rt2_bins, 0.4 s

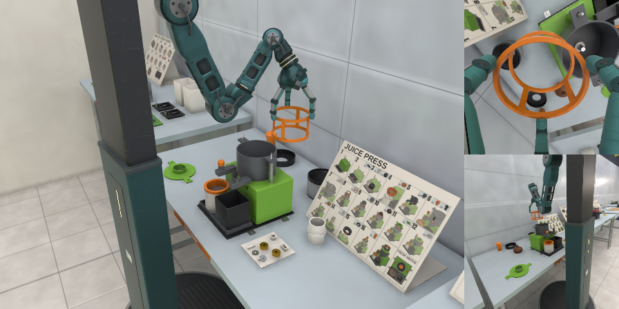R 405 -135 368, 0 0 -100, -46 89 0, 124, tips 0 -72 154, 60 35 153, -60 35 153. Base. Camera -458 -1039 860, 50 73 -46, 82 -58 -2

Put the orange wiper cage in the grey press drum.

0 128 128 128 128 128 128 68 128 128 128 128 128 128 128 128 128 119 128 130
